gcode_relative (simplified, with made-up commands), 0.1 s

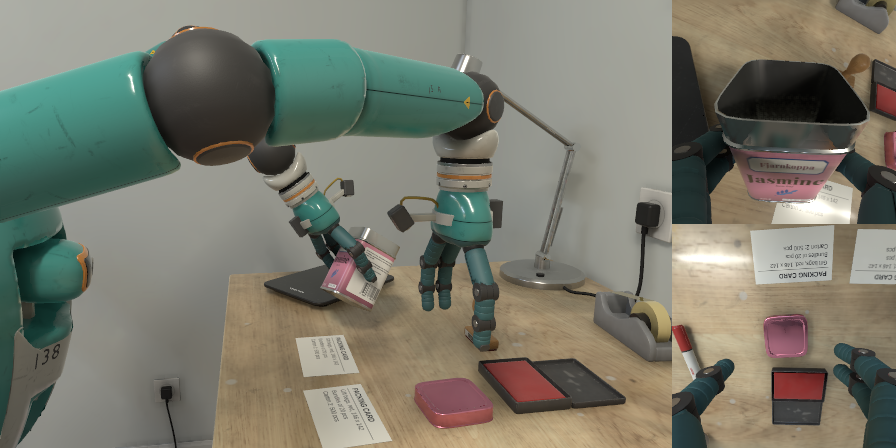R 628 -140 1000, 0 -1 -100, -7 100 -1, 100, tips 0 -59 145, 12 58 147, -12 58 147. L 563 129 973, 56 -3 -83, 24 -95 20, 67, tips 0 44 145, 12 -40 146, -12 -40 146. Camera 397 -701 1234, 15 97 -21, 99 -16 0

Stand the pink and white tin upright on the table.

T2 G91 G1 X5.4 Y-6.0 Z-1.8 A2.1 B-3.8 C0.0 S52.0
